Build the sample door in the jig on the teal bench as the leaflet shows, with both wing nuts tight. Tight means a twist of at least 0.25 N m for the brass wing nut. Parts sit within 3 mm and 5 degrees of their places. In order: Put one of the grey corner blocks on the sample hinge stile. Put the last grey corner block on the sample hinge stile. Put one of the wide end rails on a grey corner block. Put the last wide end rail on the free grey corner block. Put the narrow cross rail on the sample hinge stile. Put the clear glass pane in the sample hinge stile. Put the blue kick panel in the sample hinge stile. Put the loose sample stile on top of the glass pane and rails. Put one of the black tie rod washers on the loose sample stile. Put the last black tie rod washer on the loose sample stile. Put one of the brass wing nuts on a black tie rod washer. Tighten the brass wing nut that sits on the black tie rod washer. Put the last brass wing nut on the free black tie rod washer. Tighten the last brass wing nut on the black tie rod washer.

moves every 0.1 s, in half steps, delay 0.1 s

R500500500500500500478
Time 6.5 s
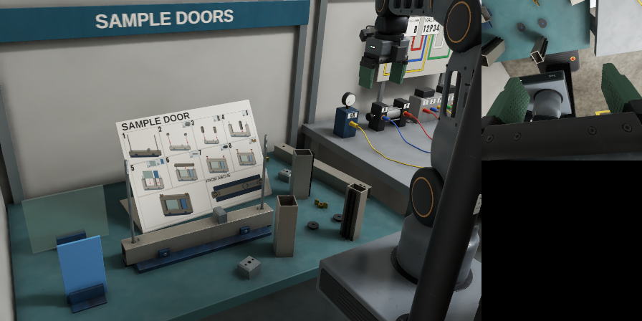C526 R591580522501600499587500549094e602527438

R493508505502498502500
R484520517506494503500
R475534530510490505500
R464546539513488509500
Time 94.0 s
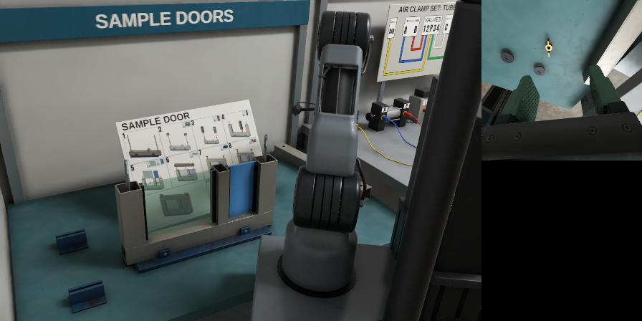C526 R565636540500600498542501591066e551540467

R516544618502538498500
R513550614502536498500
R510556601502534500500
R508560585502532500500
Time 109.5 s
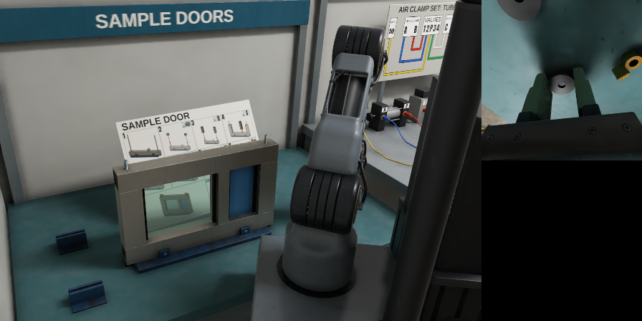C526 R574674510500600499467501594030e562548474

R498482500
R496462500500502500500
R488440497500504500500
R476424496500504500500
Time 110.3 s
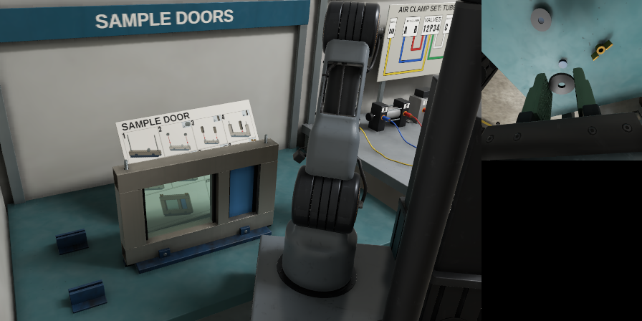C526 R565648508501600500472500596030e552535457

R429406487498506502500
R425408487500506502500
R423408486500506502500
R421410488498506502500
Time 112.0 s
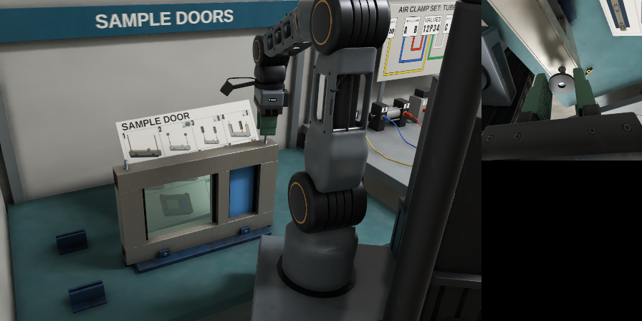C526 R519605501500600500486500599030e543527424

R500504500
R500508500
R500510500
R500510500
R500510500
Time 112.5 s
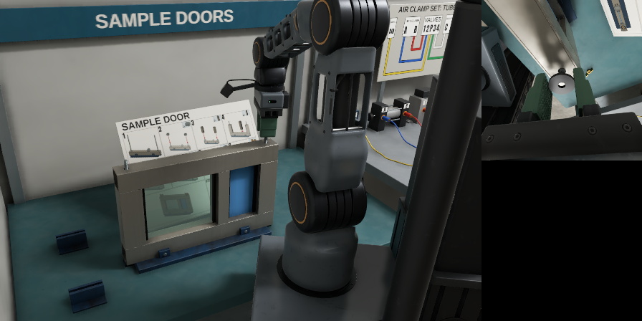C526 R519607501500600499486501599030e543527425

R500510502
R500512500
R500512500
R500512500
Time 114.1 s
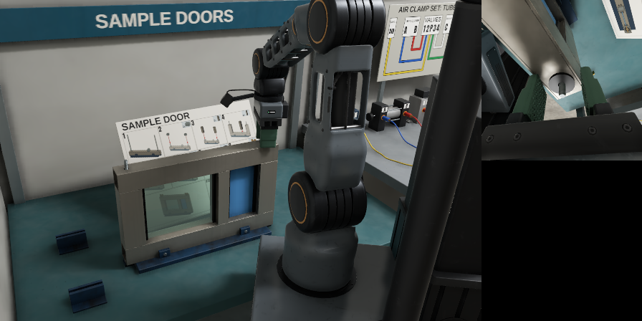C526 R519613501500600500486500599046e542527427

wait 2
R500480500500500500507
R504462500
R524456498
R552466499500502500500
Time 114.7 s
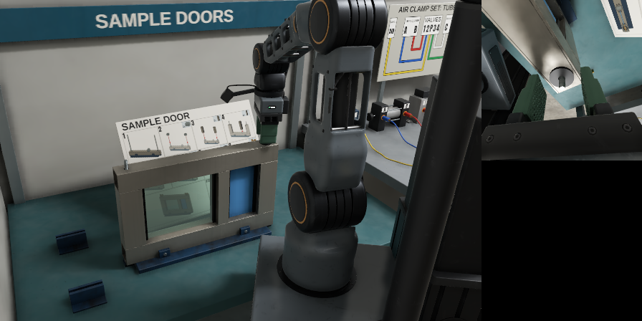C526 R520609501500600500486500599046e543527425

R585496498500506500500
R607528499498508498500
R605560498498508498500
R591584499500506500500
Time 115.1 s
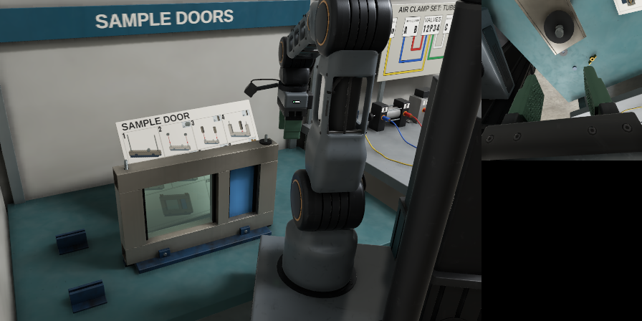C526 R536607500500600499490501599053e544527422

R568602499500506498500
R548616499500508498500
R530622499500506498500
R520624498500506498500
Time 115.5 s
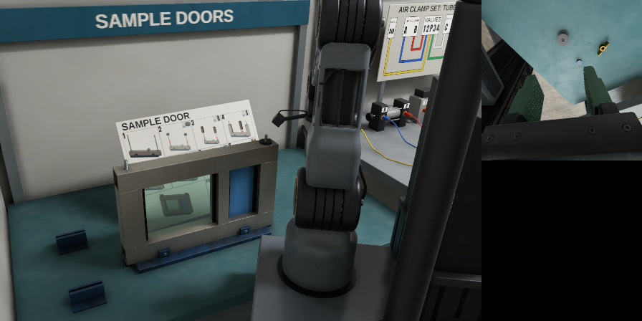C526 R552628500500600499495501600053e544527433

R512616499502506498500
R504606498502506498500
R500590498500506500500
R500572500500504500500
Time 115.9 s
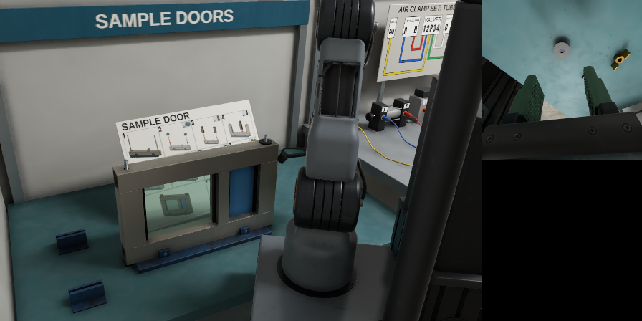C526 R555653500500600499499501600053e548533453

R500552500
R500534498
R500518498
R500506500
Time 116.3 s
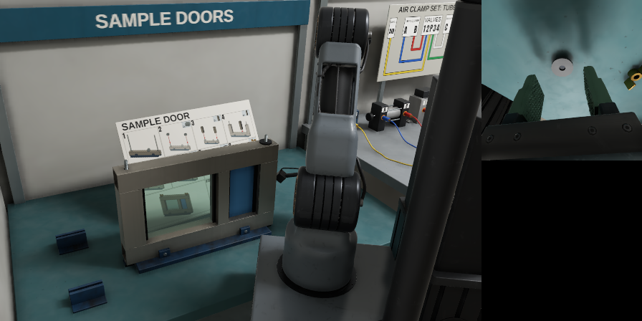C526 R555665499500600499501501600053e550538464

hold
hold
R500512500500502500500
R500524500
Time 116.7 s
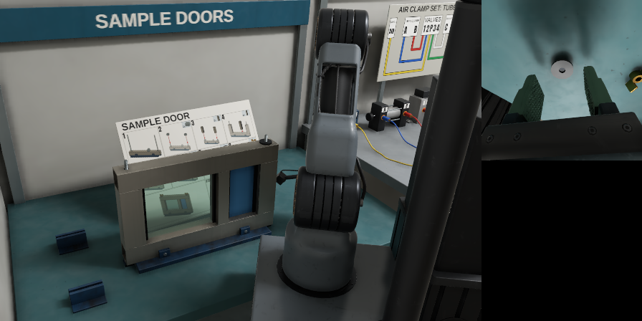C526 R555666499500600499501501600053e550539465

R500528500
R500524500
R500520500
R500514500
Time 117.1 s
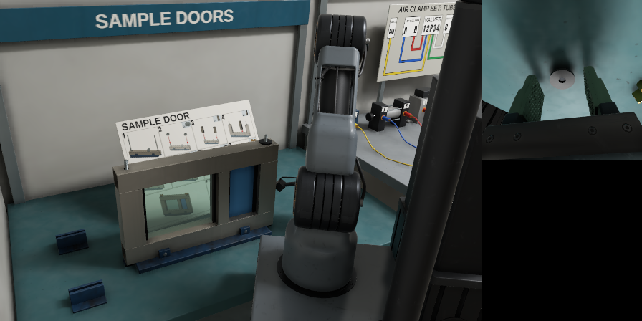C526 R555672499500600499502501600053e550542470

R500506502
hold
hold
hold
R500500500500500500462
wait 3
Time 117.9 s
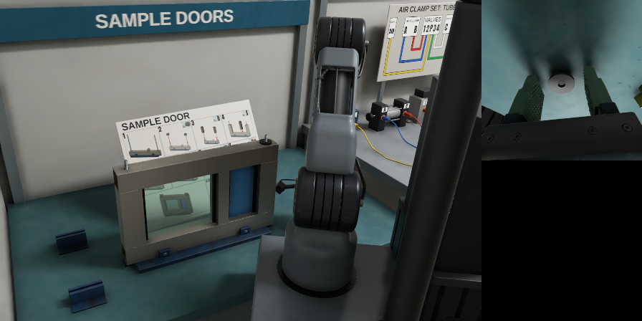C526 R555674500500600499502501600053e551543471

hold
hold
hold
hold
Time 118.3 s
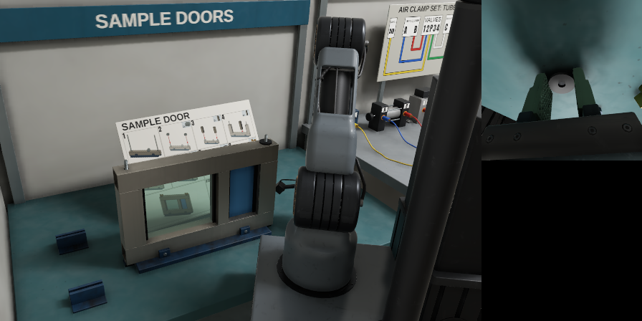C526 R555674500500600499502501600030e551543471

R500490500
R500470498
R498444498
R498422500500502500500
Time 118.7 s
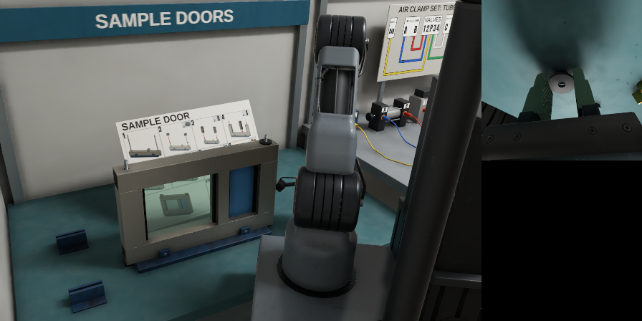C526 R555671499500600499502501600029e550541469

R500402500500504500500
R500384500500504500500
R494374497500504500500
R484374496498504500500
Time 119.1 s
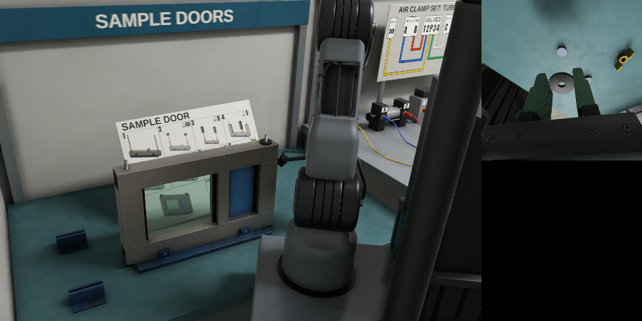C526 R555650500500600500504500600029e547531449

R473378491498504500500
R457382486
R438390480500504502500
R422406472498504502500
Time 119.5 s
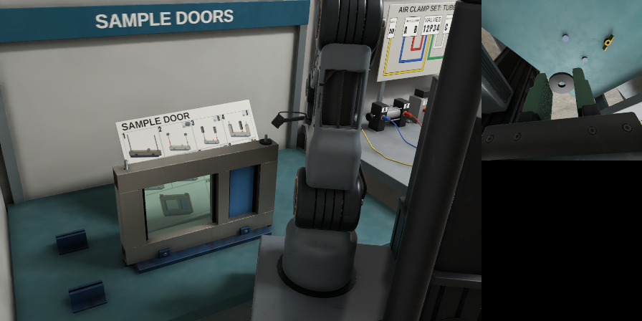C526 R547620497501600500507500600029e543527422

R407422467498504500500
R393440463498504500500
R385456460500504502500
R381470460500504502500
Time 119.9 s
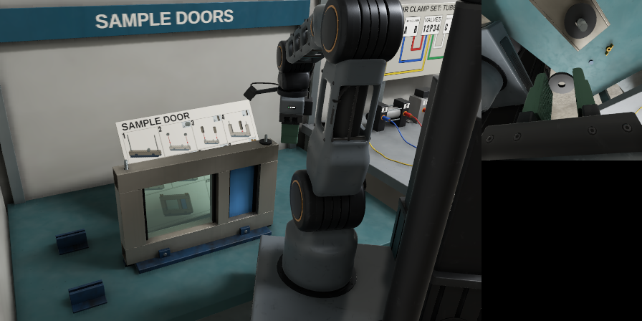C526 R530605491502600500510500599029e546528412

R380478458498504502500
R378484458498504502500
R376484458500504502500
R376486458500504502500
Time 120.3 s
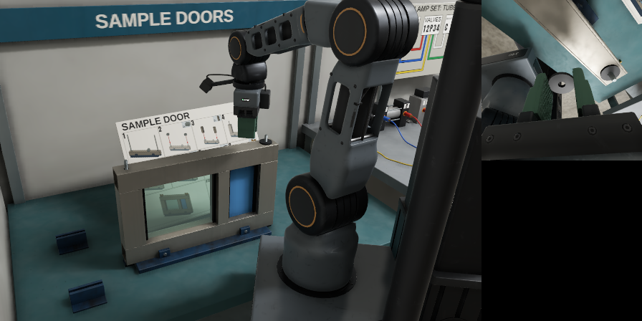C526 R501599481502600500514500599029e549527416

R378486458498504502500
R378488458498504502500
R376490456500504502500
R376494456500504502500
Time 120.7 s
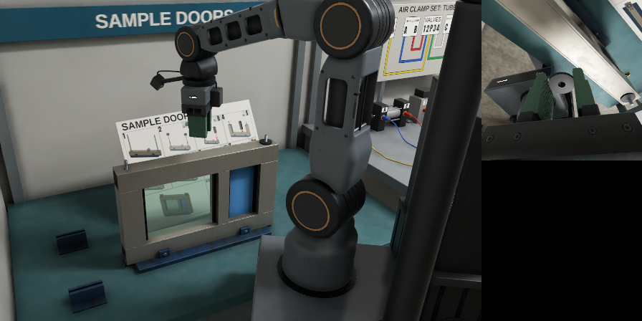C526 R474596471502600500517499599029e540527425

R382502458498504502500
R387510463498504502500
R405522468
R430534475500502502500
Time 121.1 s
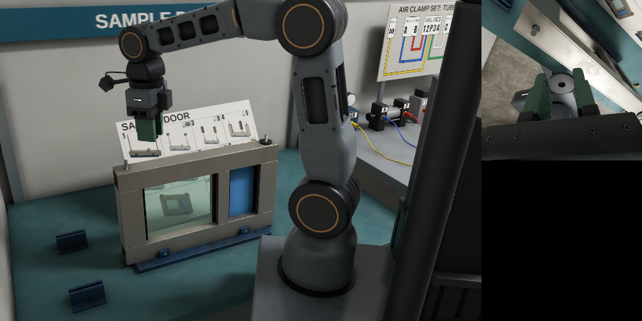C526 R453596464502600500519500598029e528529430

R455540484
R479538492500502502500
R494528497
hold
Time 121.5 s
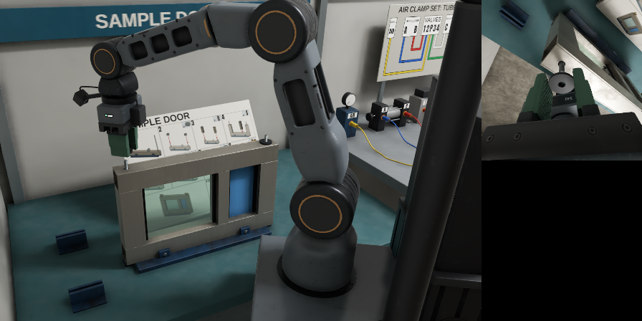C526 R442604460501600500521500598029e519531432

hold
hold
R500502500
R500506500
R500508500
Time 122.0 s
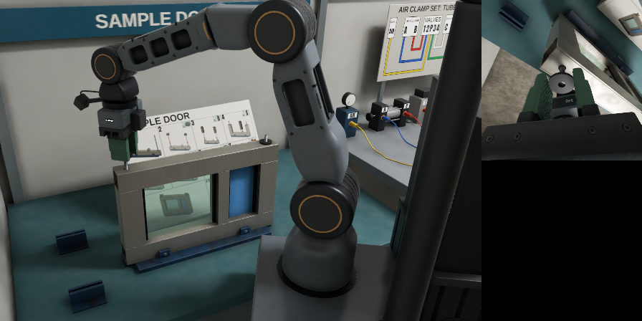C526 R442606460501600500521500598029e519531432

R500510500
R500512500
R500512502
R500510502
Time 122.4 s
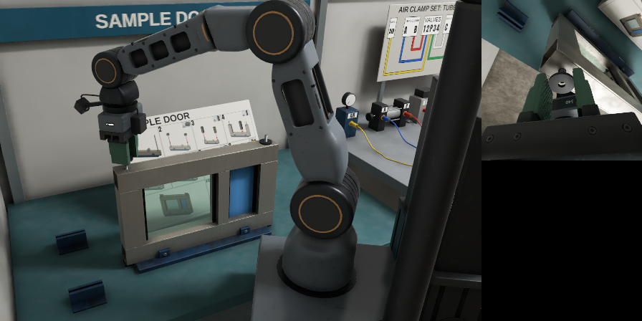C526 R442608460501600500521500598029e518532433

R500510500
R500512500
R500512500
R500512500
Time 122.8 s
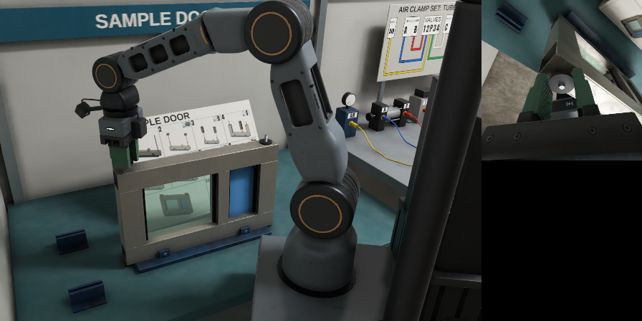C526 R442610460501600500521500598029e517532433

R500510500
R500508500
R500504500
hold
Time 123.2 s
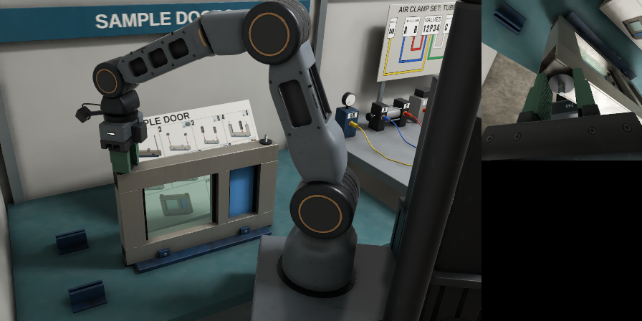C526 R442613460501600500521500598029e517532433

hold
R500500500500500500517
hold
hold
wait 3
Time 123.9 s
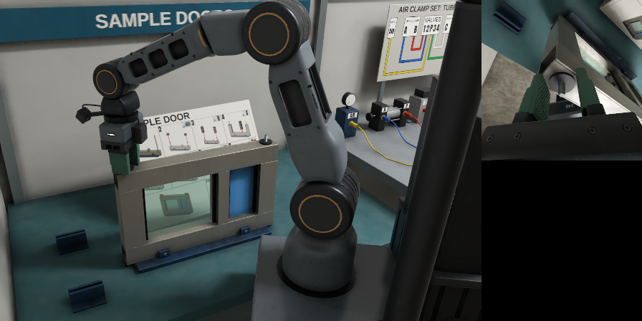C526 R442613460501600500521500598041e517532433

hold
hold
R500480500500500500518
R500458502
R507438511502506502500
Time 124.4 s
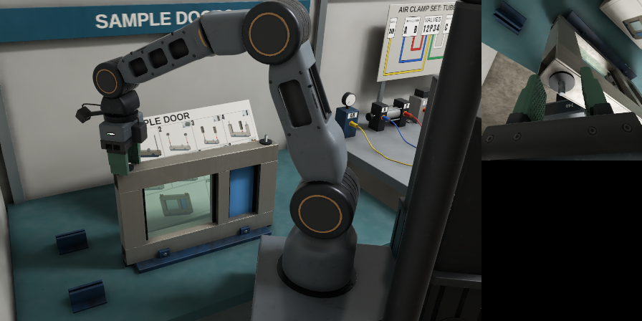C526 R442611460501600500521500598046e517532433

R516430526502510504500
R533436555501516506500
R548450585503520508500
R558470602503522508500
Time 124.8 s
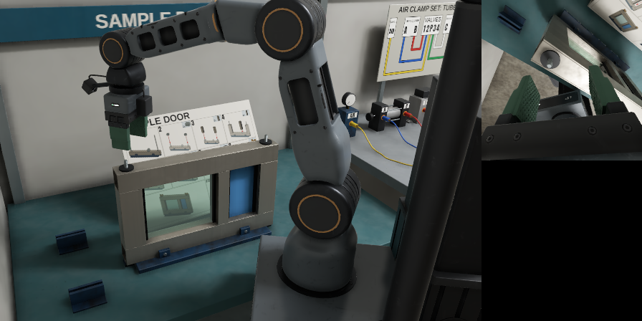C526 R446597466498600501528500596064e523530432

R560484604503522508500
R562492607505522509500
R562496609505522509500
R562502609505522507500
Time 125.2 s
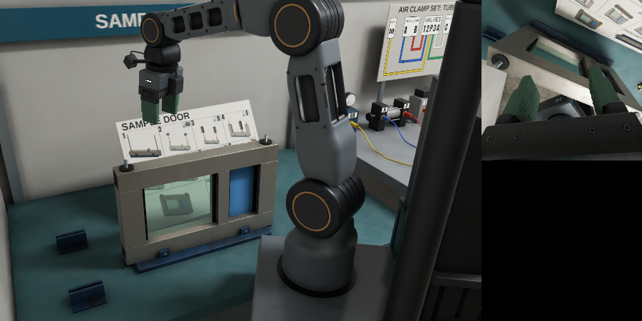C526 R459592489491600504544500590064e529529435

R562504609505522507500
R562504609507522507500
R564504609507524507500
R564504609507524507500
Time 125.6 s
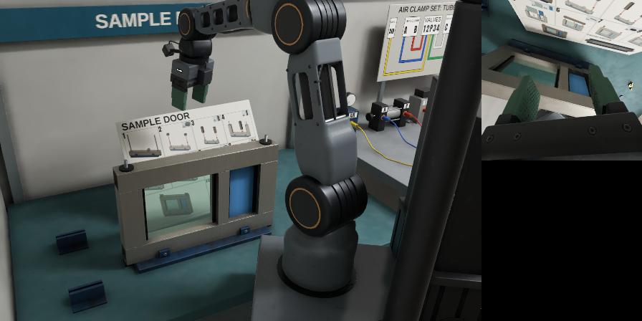C526 R472593512486599509558500581064e530530441

R563504611507522507500
R561504611507522507500
R561506611507522507500
R563504611510522505500
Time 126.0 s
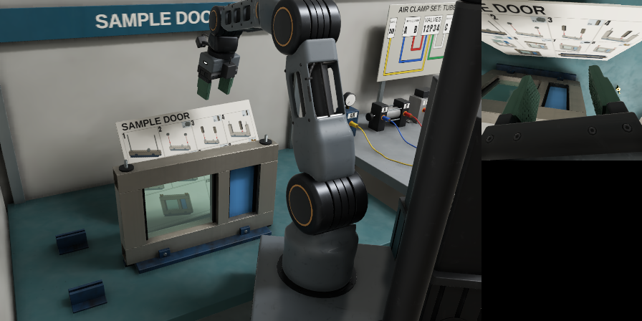C526 R486593536483597516571501570064e530533452

R563504611510522505500
R562506609510522505500
R561508611510524505500
R563514611510524505500
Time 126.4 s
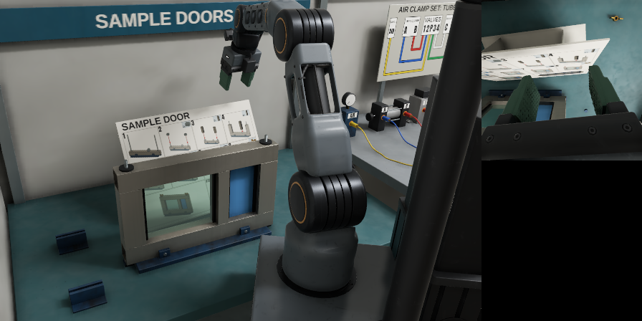C526 R500594560482595525582500558064e532540466

R562524607510522505500
R558542602510522505500
R555558598510522503500
R548580585508518503500
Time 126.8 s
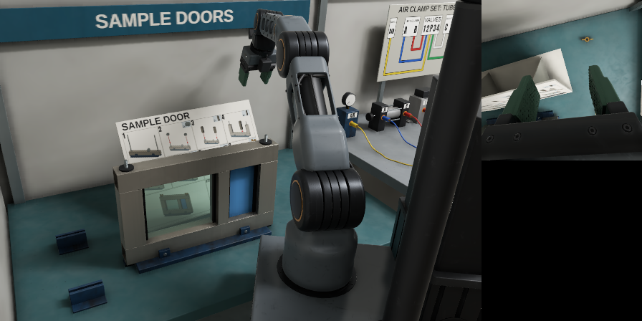C526 R515600586484593534591500541064e535559486

R539596568506512503500
R529610553
R518618538
R508624521
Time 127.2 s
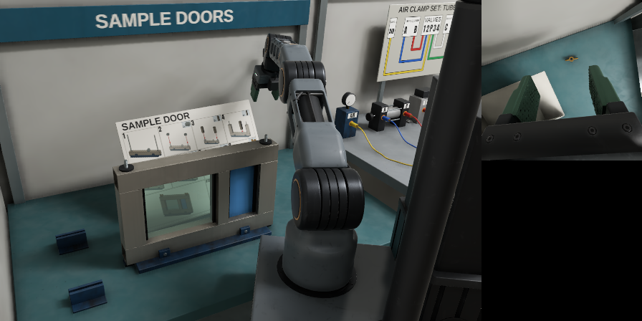C526 R522618598486591538594501534064e537573495

R503624510
R500616504
R498606500
R498588498
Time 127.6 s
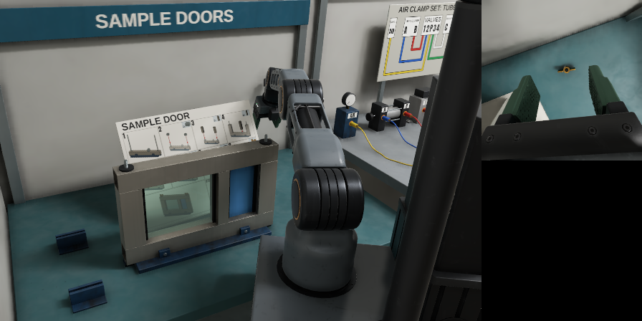C526 R524644601486591538594501534064e538584499

R498570500
R498552500
R500534500
R500516500
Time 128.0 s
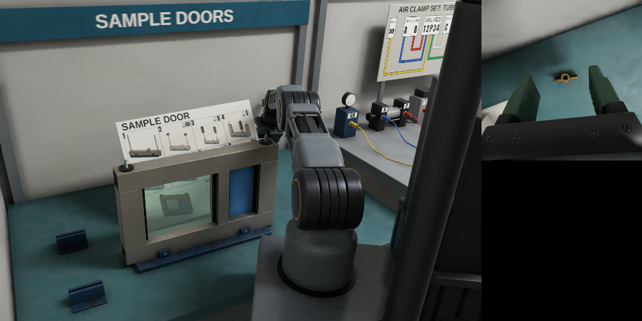C526 R524660601486591538594500534064e538591500

hold
hold
R500500498
hold
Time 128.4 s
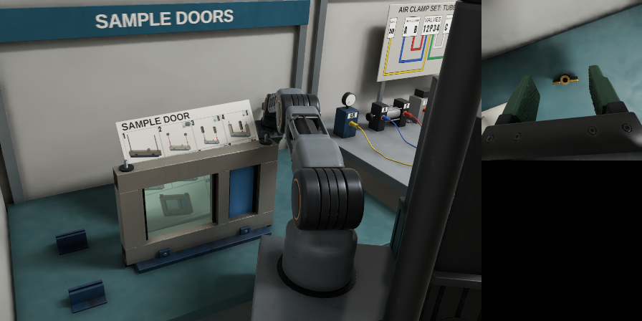C526 R524662601486591539594500534064e538592501

hold
R500510500
R500524500502502500500
R500538500
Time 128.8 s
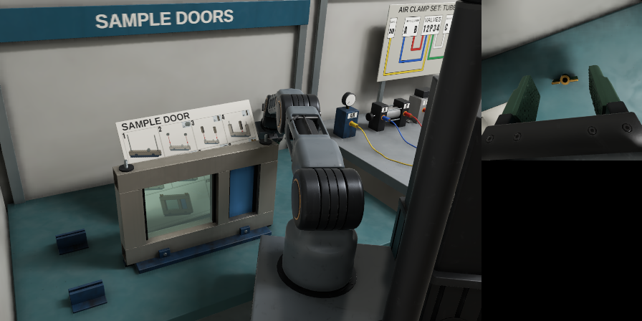C526 R524664601486591539594500534064e538592501

R500544500
R500540500
R500528500
R500514500
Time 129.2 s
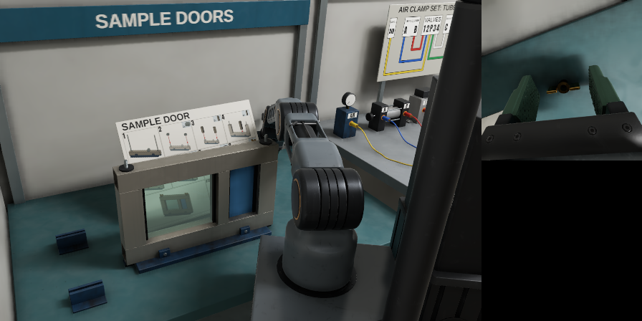C526 R524673601486591539594500533064e538598501

hold
hold
hold
R500500500500500500462
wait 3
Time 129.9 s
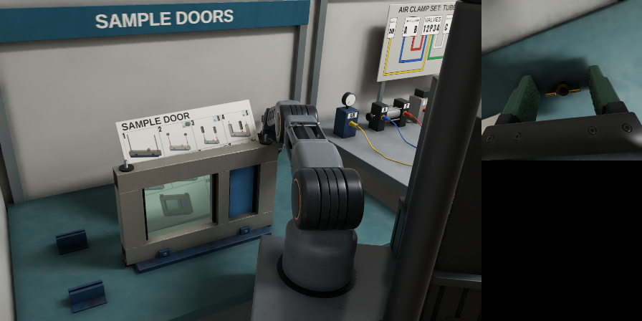C526 R524674601486591539594500533064e538599502

hold
hold
hold
hold
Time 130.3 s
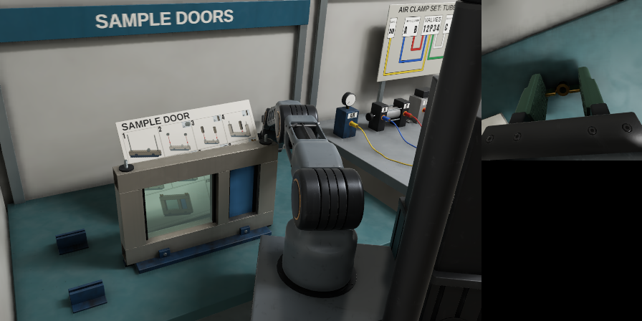C526 R524674601486591539594500533041e538599502

R500488498
R501470494500496498500
R504452480500492500500
R508440457498488500500
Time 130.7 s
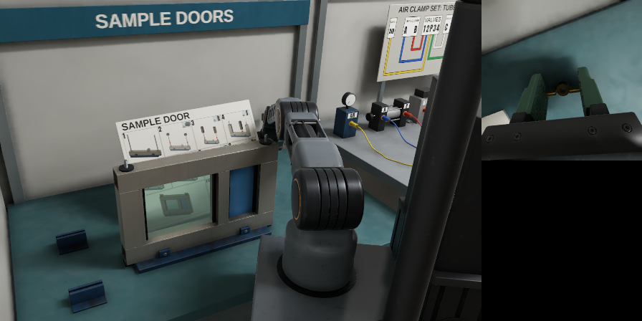C526 R524671600486591539594500534041e538596501

R515428433498482500500
R518422415500478500500
R521420406500476500500
R522422400498476500500
